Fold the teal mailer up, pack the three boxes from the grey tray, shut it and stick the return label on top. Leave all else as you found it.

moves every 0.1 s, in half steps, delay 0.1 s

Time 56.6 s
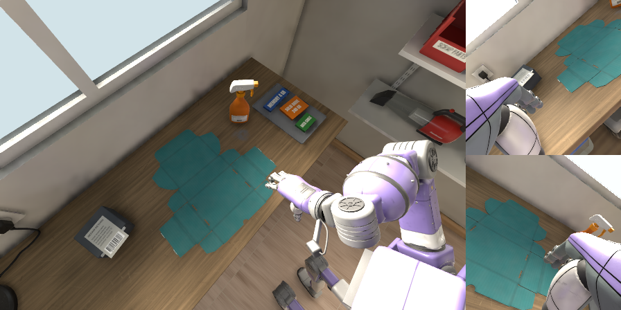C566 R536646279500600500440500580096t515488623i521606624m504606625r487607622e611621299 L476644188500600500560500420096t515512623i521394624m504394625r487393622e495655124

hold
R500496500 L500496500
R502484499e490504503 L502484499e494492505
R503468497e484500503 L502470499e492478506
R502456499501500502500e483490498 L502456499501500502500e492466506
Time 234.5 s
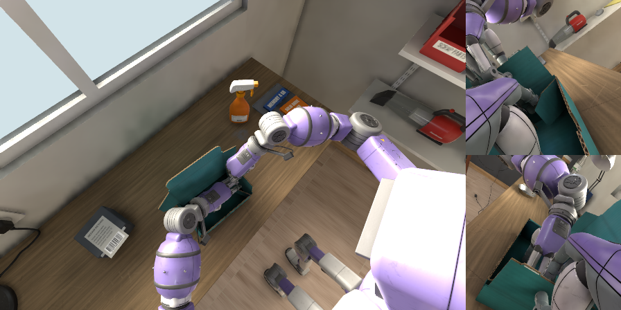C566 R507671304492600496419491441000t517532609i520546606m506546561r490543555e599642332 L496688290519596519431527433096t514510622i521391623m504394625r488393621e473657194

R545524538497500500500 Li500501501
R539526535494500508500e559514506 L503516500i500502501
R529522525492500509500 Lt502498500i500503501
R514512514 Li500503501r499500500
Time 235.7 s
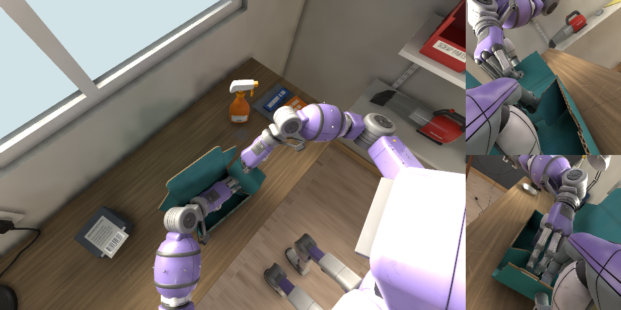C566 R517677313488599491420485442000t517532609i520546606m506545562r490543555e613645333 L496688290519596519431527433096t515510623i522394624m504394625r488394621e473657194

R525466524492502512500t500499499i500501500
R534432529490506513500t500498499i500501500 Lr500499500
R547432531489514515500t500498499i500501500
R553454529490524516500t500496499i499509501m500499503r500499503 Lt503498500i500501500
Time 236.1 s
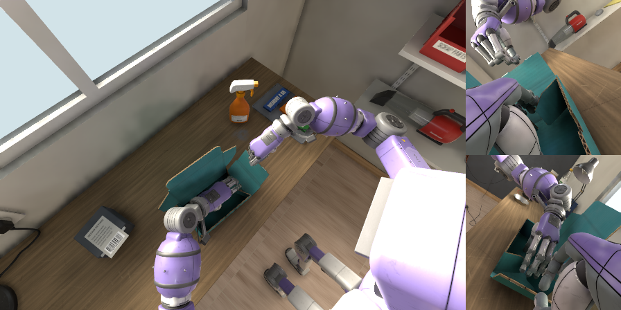C566 R523667317479597486420475445002t517530609i520548606m506545562r490543555e620644333 L496688290519596519431527433096t515510623i521392623m504394625r488393621e473657194

R555466529490530516500t500492500i498517501m500499506r500497506 Lr500501500
R552472525490528513500t499489499i497520501m500500506r500497506 Li500501500
R533484514494518508500t498489501i497517500m500500506r500499506
R511494507t498494499i498510500m500499505r500500505 Li500501501
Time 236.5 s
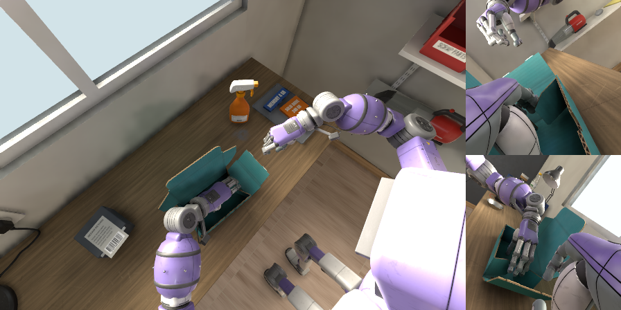C566 R534660322466593486414463464022t517519608i517567608m506545568r490540562e639642331 L496688290518596519431527433096t515510622i521393623m504394625r488393621e473657194

Rt499499499m500499505
Rt501503498i500502500
Rt501504499 Li500503501
Rt501502501i500502503
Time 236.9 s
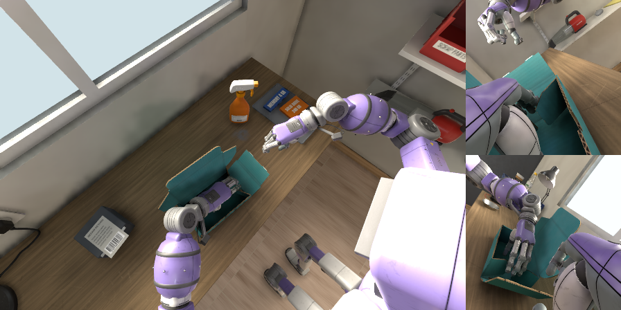C566 R534660323465593486414462465026t516518607i516574608m506544574r490541566e641641330 L496688290519596519431527433096t515510622i521393624m504394625r488393621e473657194

Rt502496509i498508511
Rt501485516i498520516 Li500502500
Rt499475514i499525511 Li500502500
Rt500475506i501519503 Li500502501
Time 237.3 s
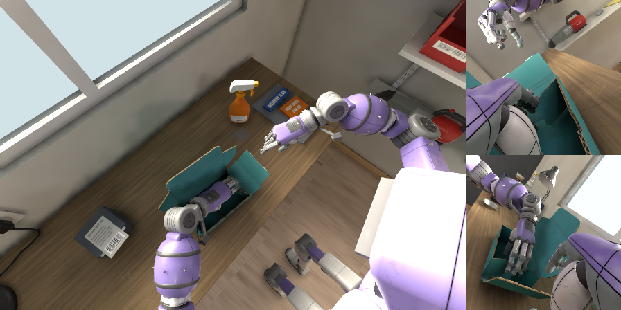C566 R534660323465593486414462465044t518508620i514591623m506544574r490541566e641641330 L496688290519596519431527433096t515510622i521396625m504394625r488393621e473657194

Rt499485501 Li500502501
Rt498494499 Li500504501
Ri500501500
Ri500501500 Li500502500
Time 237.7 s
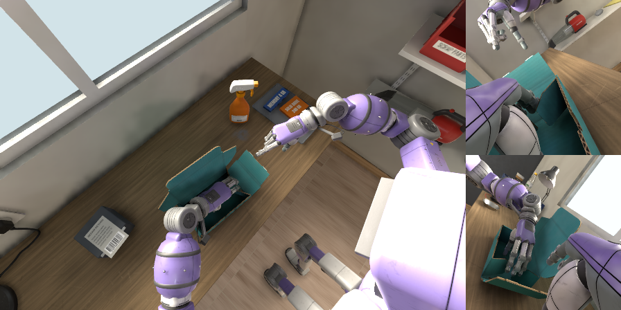C566 R534660323465593486414462465071t515488623i515605624m506544574r490541566e641641330 L496688290519596519431527433096t515510622i521400625m504394625r488393621e473657194

Li500503501
Li500502501
hold
R503504503t500507501i500491502 Li500502500
R515518509498500504500t500513501i500485502e525498492
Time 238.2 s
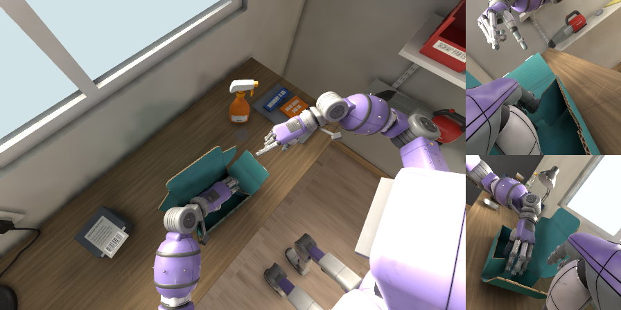C566 R534660323465593486414462465071t515489623i515605624m506544574r490541566e641641330 L496688290519596519431527433096t515510622i521401626m504394625r488393621e473657194

R526530512498500510500t500515501i500484501
R530538511496500511500t500512500i500488500
R525540511495500509500t500512500i500489500
R518544509495500509500t500514500i500488500
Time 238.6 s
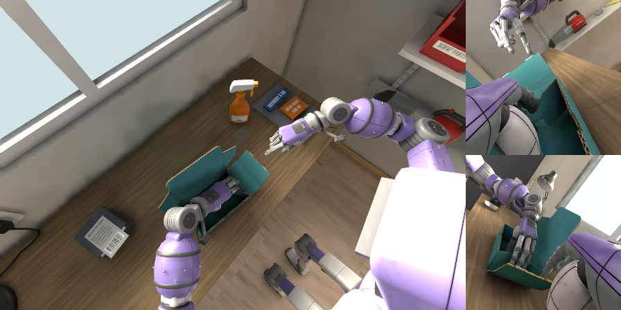C566 R540667325459589483417455466041t515508624i515584626m506544574r490541566e649643326 L496688290518596519431527433096t515510622i521403626m504394625r488393621e473657194

R512548505496500508500t500512500i500488500
R503548500498500507500t500501500i500499500 Li500501501
R492546494498500504500t501508499i501491499m500500498r500500499 Li500502501
R481530487497500505500t500500499i500497500m499500500r500500501
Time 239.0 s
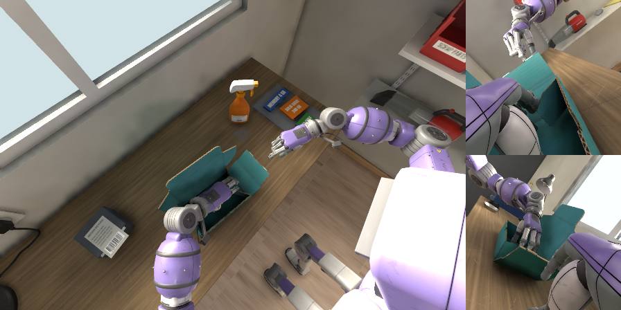C566 R541677325454587481420450467027t515517624i515574625m506544574r490541565e651648324 L496688290518596519431527433096t515510622i521403627m504394625r488393621e473657194

R476514483496500508500t500503500m500500501r500500501
R473502480496500508500t500507499i500493498m500500501r500499500 Li500500499
R472496479498500507500t501518497i502482496m500500497r500500497 L504514499505500493500
R471494477497500505500t500501500i499500500m500501500r500500499e481506505 L500510497511500485500i499500500
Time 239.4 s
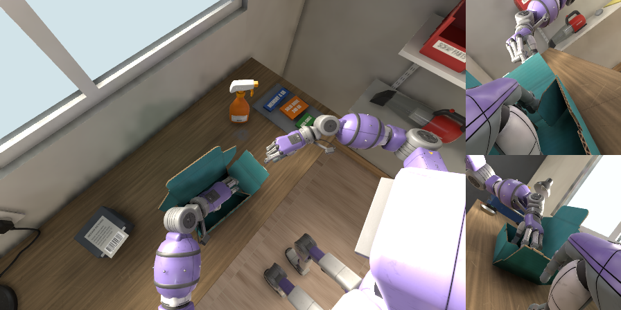C566 R535678320449584479423445468011t516528623i516563624m506543573r490540565e648652324 L496688290519596520431527433096t515510622i521404626m504394625r488393621e473657194

R473494480497500505500t500494502i499509502m500500501r500500501 L499500496519500479500i500501501
R480494488t499491502 L503480497518500480500i500502501e505508481
R491498495 L506464501511500485500i500501500e498496488
L503468503t500502501i501495499
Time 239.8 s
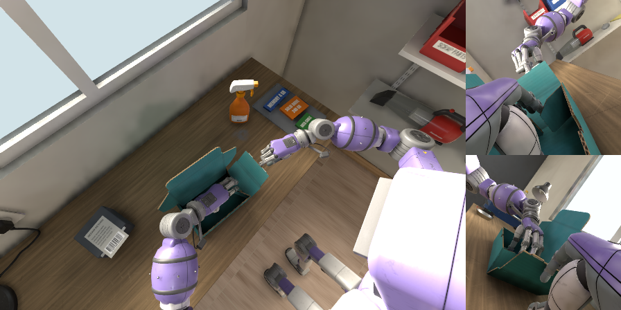C566 R531677318447582478424443469020t515522625i515571625m506544574r490540566e646653324 L496685290528592527434539436095t518508623i520404627m504394625r488393621e474658191

R500498500 Lt498503501i501491498
Lt497503500i501492498
L500500500502500499500i500495499
hold
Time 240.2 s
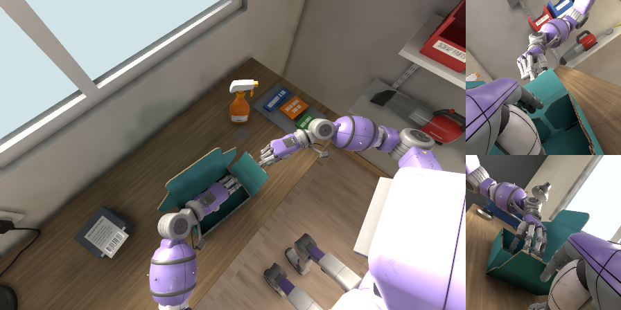C566 R531677318447582478424443469021t515522624i515572625m506544574r490540566e646653325 L496682290530591529435542437096t515512623i521395624m504394625r488393621e473658191

hold
hold
R502500499
hold
hold
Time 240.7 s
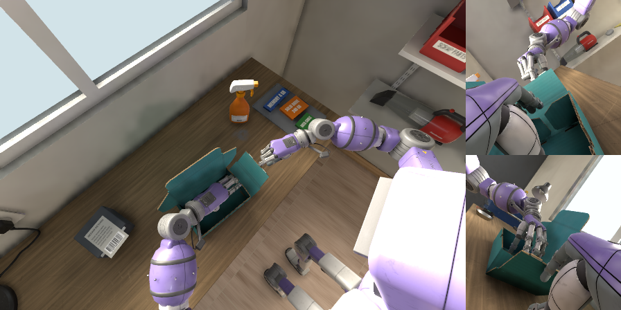C566 R531677318447582478424443469021t515522624i515572625m506544574r490540566e646653325 L496682290530591529435542437096t515512623i521396625m504394625r488393621e473658191

R499500498 L497500497i500501500m500501500r500501500
R492494496 L478492479497500503500t500494502i500506501m500506500r500507500
R488490495 L457486460494500508500t500489501i500510500m500512500r500512500
R491492495 L454492460488500510500t500489501i500507499m500512500r500513500
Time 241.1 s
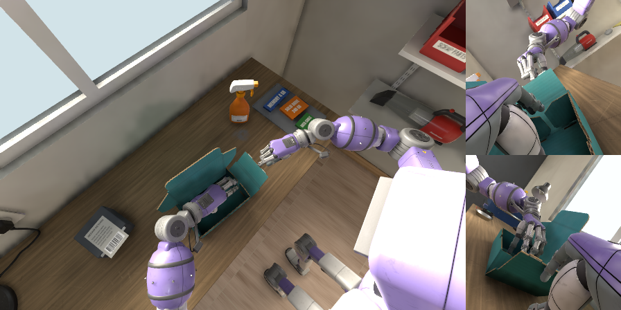C566 R529676317447582478424443469021t515522624i515572625m506544574r490540566e645653325 L492680286528592527434539436089t515506625i521404627m504400625r488401621e472655188

L466504471482500512500t500489500i500505498m500512500r500513500
L475514482479498515500t500489500i500507499m500511500r500506500
L479518487480498517500t500497500i500501500m500501500r500504500
L481524490478498518500t500490500i500507500m500502499r500503500
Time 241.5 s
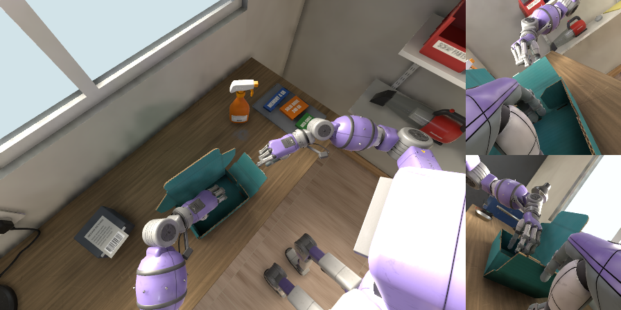C566 R529675317447582478424443469021t515522624i515572625m506544574r490540566e644652325 L486682281519597516432525431066t515494625i521412625m504413625r488412621e471652187

L484524493477498516500t500497500i500504500m500503500
L485524494477498516500t500496500m500503500
L486526493479500515500t501488499i500508500m500506500
L492526496488500510500t500501500i501500500m500501500
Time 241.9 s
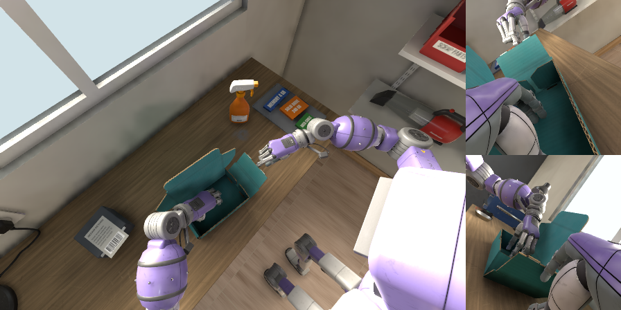C566 R529675317447582478424443469021t515522625i515572625m506544574r490540566e644653325 L481688278507600500431505428058t515489625i521416625m504415625r488415621e470650191

L497524500i500498500
L500524500
L500522500500500500500
L500522500m499498501
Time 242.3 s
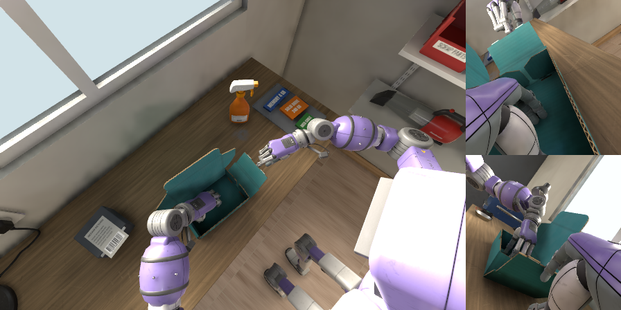C566 R529675317447582478424443469021t515522625i515572625m506544574r490540566e644652325 L481692278503600497431500428058t515490625i521416625m505417625r488415621e470651192

Lt499502500
Lm499497501
L497520497m499496501
Lm499495502
hold
R496500501 Lm499495502
R494502502 Lt499502500m499494502
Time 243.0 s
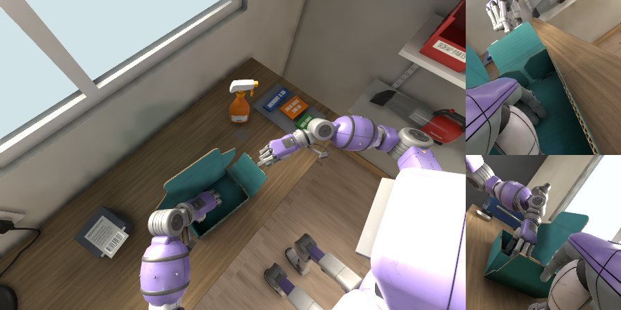C566 R529675317447582478424443469021t515522624i515572625m506544574r490540566e644653325 L481692278503600497431500428058t515490624i521416625m504418624r488415621e470651193

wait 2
R498500501 Lm498493502
hold
R494500492500502503500 Lt499503500m498492502
R484500477500504503500
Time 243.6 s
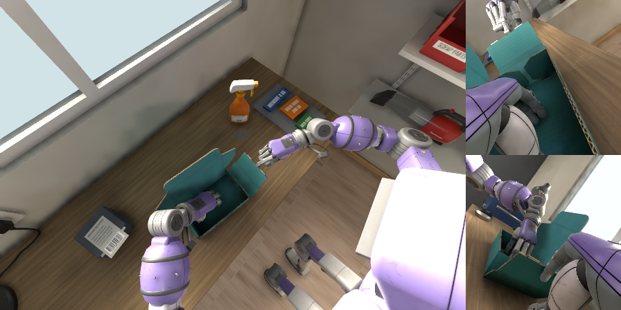C566 R529675317447582478424443469021t515522624i515572625m506544574r490540566e644653325 L481692278503600498431501428058t515490624i521416625m504417625r488415621e470651192

R469496463497504505500
R456488459495502512500 Lm499493502
R447488458494502515500e463520502 Lm500495502
R443494456495500512500e455516506
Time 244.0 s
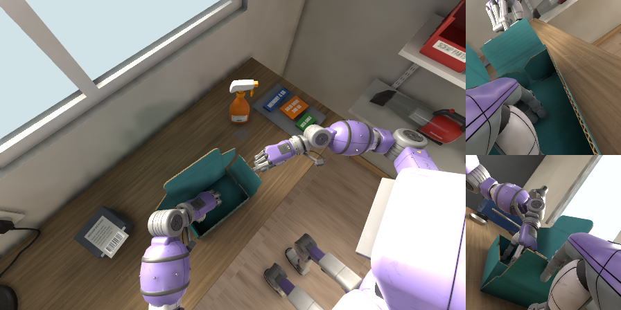C566 R523674310442579478427438472021t515522624i515572625m506544574r490540566e641655325 L481692278504600498431501428061t515491624i521416625m503413625r488415621e470651192

R444500458496500511500 Lm500498502
R451510463496500511500i499501500 Lt498502500m500499502
R459520472495498509500 Lm501500502
R467528488497494505500 Lm501501502
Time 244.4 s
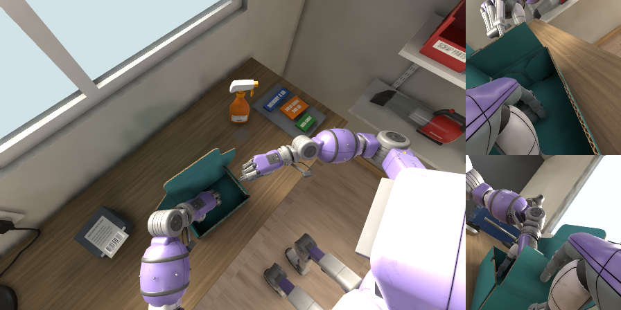C566 R512673301435572475433431474021t515522624i515571625m506544574r490540566e631660326 L481691278504600498431501428062t516491624i521416625m503412625r488415621e470651192

R475526498502492496500i500502500 Lt497502500m501502502
R482518497509492482500i500502500
R486510496512490474500 Lm501503502
R490508498514490473500 Lt499497500i500502500m500501500
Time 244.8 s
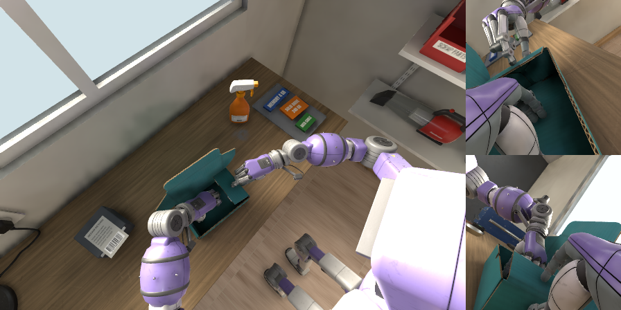C566 R506678299439574473432433470022t515521624i515573625m506543574r490540566e624663325 L481691279504600499431502428063t515492624i521416625m504412626r488415621e470651192

R492508496515492472500 Lt500491500i500504500m500502499
R491508495515492472500 Lt500488500i500505500m500503500
R489508496514490473500e459460516 Lt500490500m500505500
R492508496514490476500i500499500 Lt500493500i500501500m500505500
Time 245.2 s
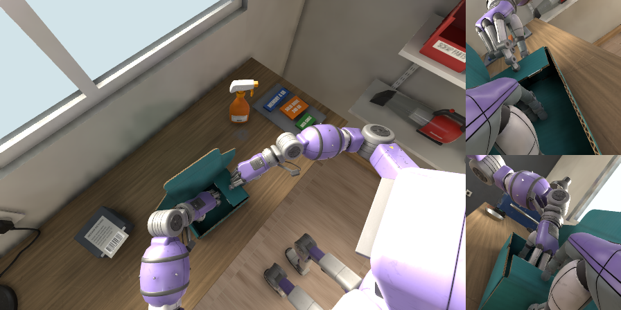C566 R505679298459589478422454458022t515521625i515574625m506543574r490540566e614651331 L480691278503600498431501428060t515490624i521420625m504411625r488415621e470651192

R495508497513492479500 Lt500495500i500498500
R495508497513492479500i500498501 Lt500496500i500497500
R493508495513490479500 Lt500497500m500504501
R493508495512490477500 Lt500498500i500498500
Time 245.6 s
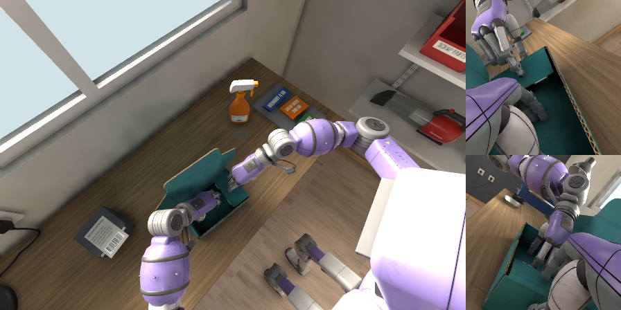C566 R505681298473595484419469450022t515521624i515574625m506543574r490540566e608647332 L480692278503600498431500428060t515490624i521419625m504411624r488415621e470651193

R492512494515492474500i501498500
R492518496518496472500i501497499 Lt500499500i500499500m500503501
R493518498518500478500 Lt500498500
R496510498508500488500 Lt500497500
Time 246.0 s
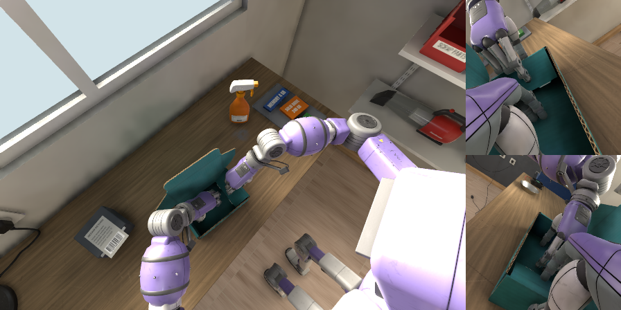C566 R505683297492600494418490443021t515521625i515572626m506543574r490540566e598642332 L481692278503600498431501428061t515491624i521418625m504412625r488415621e470651192

hold
R498502501500500500500
Ri499500500
R498502501
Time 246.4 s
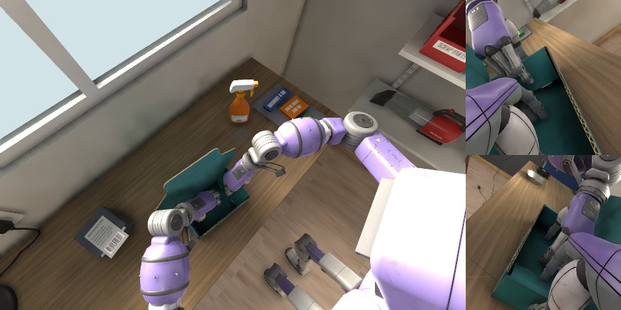C566 R504684297497600498418496443021t515521625i515571625m506543574r490540566e595640331 L481692278503600498431501428061t515491624i521417625m504412625r488415621e470651192

R501502504498500501500t501508499i501493499m500500499r500500499
R506502508495500507500i501493499m500500498r500500498
R509504508493500511500t501508499m500500498
R509504508492500512500t500506499i500493499m500500498r500501498
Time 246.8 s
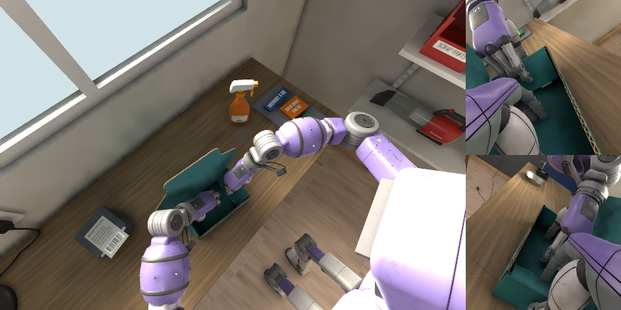C566 R505684297494600496418492443016t515525624i515570625m506543572r490540565e599642332 L481692278503600498431501428061t515491624i521417625m504412625r488415621e470651192

R508502506492500509500i501492498
R506502508494500508500i501491498
R505502506494500508500t501503500i501492499
R506502508494500508500t500503499
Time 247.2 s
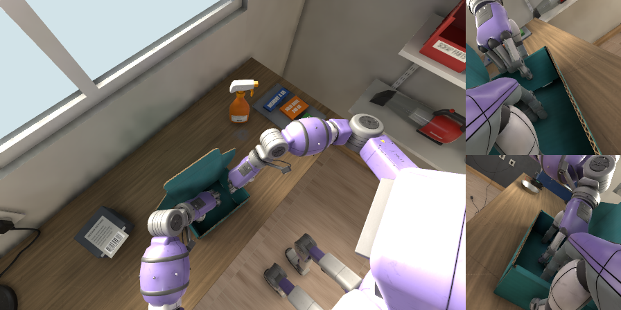C566 R507684298487599491419484444012t515529623i515569625m506543571r490541563e603645332 L480692278503600498431501428061t515490624i521417625m504412625r488415621e470651192

R506502508492498509500
R505502506492498512500e524510501
R504502507495500509500m500500499 Lt500498500
R501502504498502501500t500503500i501489498r500500499
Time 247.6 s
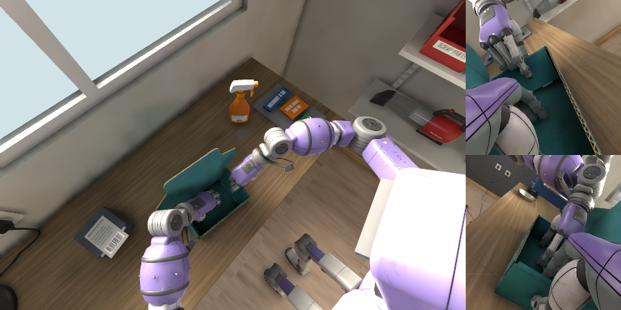C566 R507685299480597486421475444009t515532623i515570626m506543571r490541563e607647332 L480692278503600498431501428061t515490624i521417625m504412625r488415621e470651192

R498500501505502491500t500504499i501488497
R497500503511500485500t500505499i501486497m500500499r500500499
R497502503510500487500t501505499i502486497r500500499
R497500503506500492500t501506499i502487497m500501499r500500499
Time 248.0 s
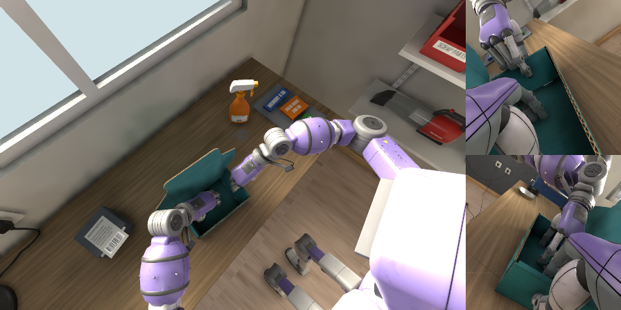C566 R507685299485598490419482444004t516536622i515565625m506543569r490541562e605645332 L481692278503600498431501428061t515491624i521417625m504412625r488415621e470651192

Rt501508498i502487496m500501499r500500499
Rt500509497i501485495r500500499
Rt501510497i502484495m500500499r500500499
R501500502495500507500t501511496i503483494m500500499
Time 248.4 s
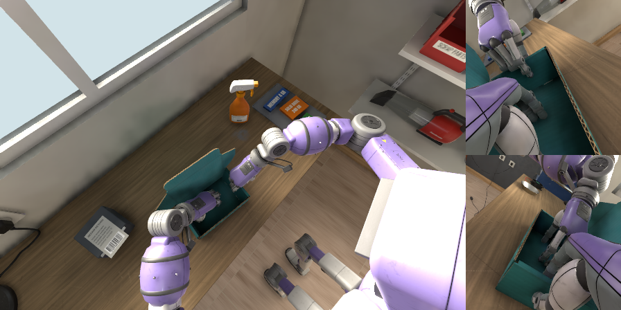C566 R507685299487599491419484443002t516537622i515564625m506544568r490541561e604644332 L481692278503600498431501428061t515491624i521417625m504412625r488415621e470651192

R504500505487500519500t501512496i503481494m500500499r500501499
R505500506479500528500t501514495m500500499r500501499
R505500506476500530500i503479493m500500499 Li500499500
R502500506483500524500t502516494i504477492m500500499r500500499
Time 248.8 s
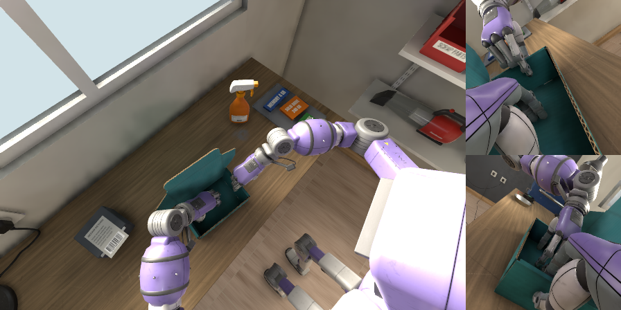C566 R508685299471593479424464447001t515538622i515564625m506544567r490542559e612652331 L481692278503600498431501428061t515491624i521417625m504412625r488415621e470651192

R501500504492500512500t502517494i504476491
Rt502517493i504475490m500500499r500500499
Rt502518493i504474489r500500499 Lt500497500i500501500
Rt503519492i505473488m500501499
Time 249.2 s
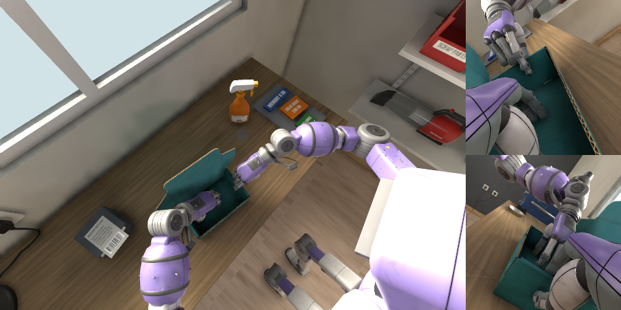C566 R508685299466591476426458448000t516539622i517563626m507544566r490542559e614654330 L481692278503600498431501428062t515491624i521417625m504412625r488415621e470651192

hold
Rt501521491i500471487m500500499r500501499
R496500501503500495500t503511496i504485495r500500499
R490498498513500481500t503500500i504499500m500500501r500500501 Lt500498501i500499500
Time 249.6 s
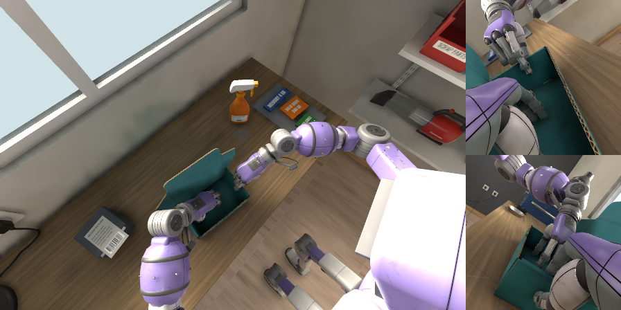C566 R508685299466591476426459448000t514538622i516563626m507545565r490543557e614654330 L481692278503600498431501428061t515491624i521417625m503412625r488415621e470651192

R489498493520500473500t502499500i502501500m500500501r500499501e455448514
R487498490521500469500t501499500i501502500 Lt500498500
R487500490521500469500t501500499i501502500 Lt500496500i500501500
R488502492521500469500t501500499i501502500 Lt500493500i500503500m500504500
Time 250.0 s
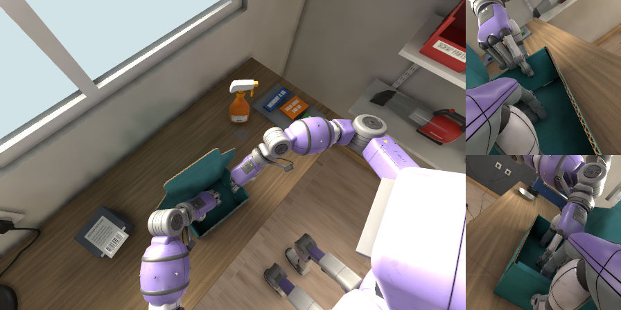C566 R507684298485598489420481444007t516533623i519566626m507544565r490542558e606645332 L481692279503600498431501428062t515491624i521417625m504412625r488415621e470651193

R489504493523500468500i501502500
R491506495523500468500 Lt500494500i500501500
R491506495523500471500t502503499 Lt500496500i500499500m500504501
R492506496521500472500t502504499 Lt500497500m500503501
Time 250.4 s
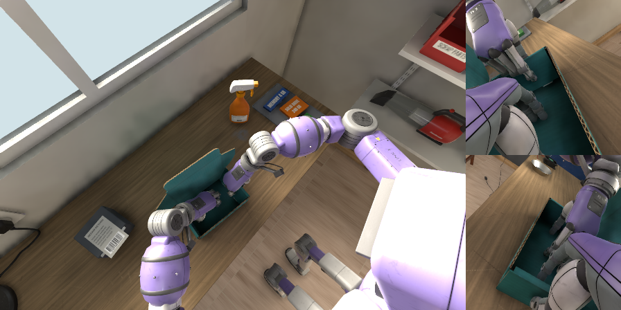C566 R506685298508600505418509443011t516530623i520569626m507544565r490542558e593637331 L481692278503600498431500428060t515490624i521419625m504412624r488415621e470651193

R495506497516500479500t500499501i496499499m500499509r500499508 Li500498500
Rt499503500i495495498m500499508r500499507 Lt500498500
Rt500508498i497491497m500500503r500500502
Rt501512497i500490498m500500497r500500497
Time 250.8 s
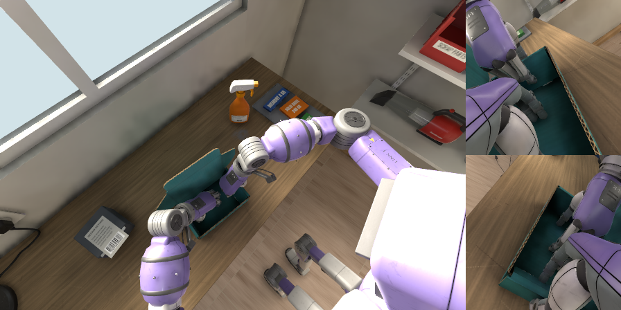C566 R506685297519597514420524445012t515528624i516568625m507543573r490541565e584633328 L481692278503600498431501428061t515491624i521417625m503412625r488415621e470651192

Rt500510497i501493498r500500497
Rt500509498i501495499m500500497r500500497
Rt500518494i501488496m500500497r500500497 Lt500497500
R500502503t502528489i503478492m500500497
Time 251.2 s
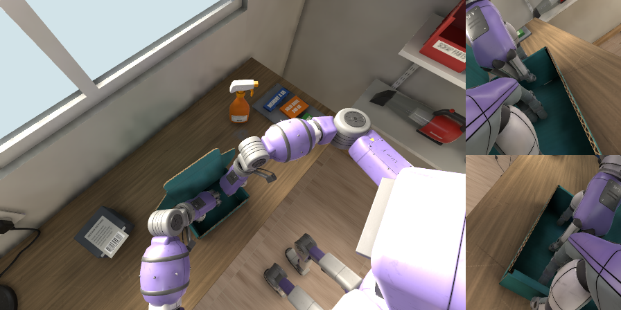C566 R506686298519597514420524445007t515532623i516563624m507543568r490541560e584633329 L481692278503600498431501428061t515491624i521417625m503412625r488415621e470651192

R501502504t502529487i503476490m500500497r500501498
R501502504t502530487i504476490m500500497r500501498
R500500503m500501498r500501498
R498500501t502527488r500501498
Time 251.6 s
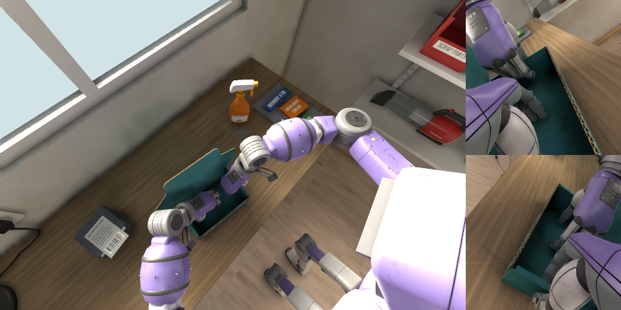C566 R507686298519597514420524445000t515537622i516556622m507543564r490542558e585633329 L481692278503600498431501428062t515491624i521417625m503412624r488415621e470651192

R498500501m500501499
Rr500501499
R498502501t501525488
hold
Lt500498501
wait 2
Lt500496500i500501500
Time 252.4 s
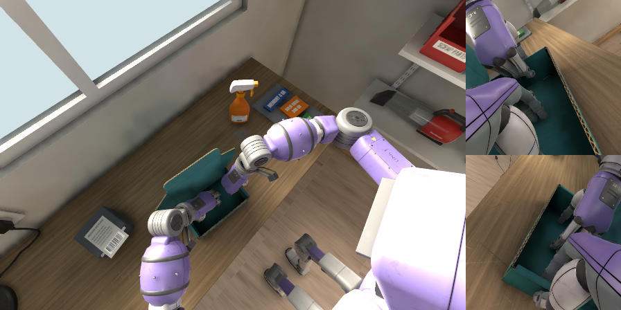C566 R507686299519597514420524445000t515539622i516557623m507545563r490543556e586633329 L481692278503600498431501428061t515491625i521417625m503412625r488415621e470651192

Lt500492499i500503500m501504500
R500500503495500507500 L499518496t500491499
R501498504486500517500e537512513 L500516497t500493500
R504498505479500525500t500525488 L500514497t500496500i500499500
R504500505479500528500 Lt500498500
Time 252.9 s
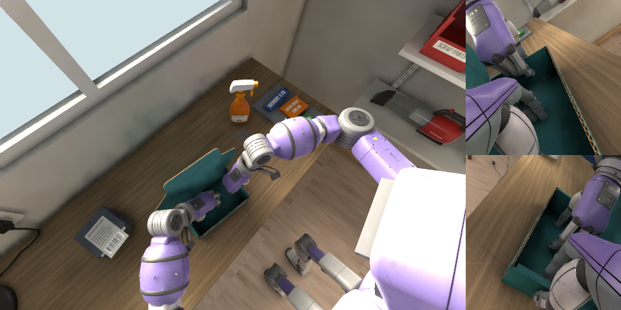C566 R507685299513599509419516444000t515539622i516557623m507545563r490543556e590634331 L480692278503600498431501428058t515488624i521419625m504413624r488415621e470651192

R501504504487500521500 Lt500499500i500498500m500503501
R498510501t500523489i504478490
R497516500500500497500 Lt500500501m500502501
R496520498505500488500 L500514497i500499500
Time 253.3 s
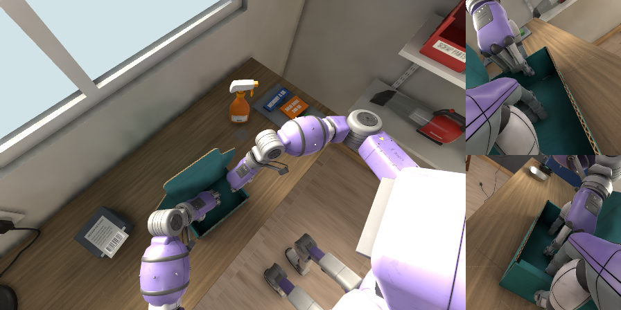C566 R507686299498600500418498443000t514540622i516558623m507545563r490543556e598639332 L480692278503600498431501428059t515489624i521418625m504413625r488415621e470651192

R496526498510500484500
R494530499512498483500 Lt501500500
R496530498509498485500t504522490i504478489
Lt501501500
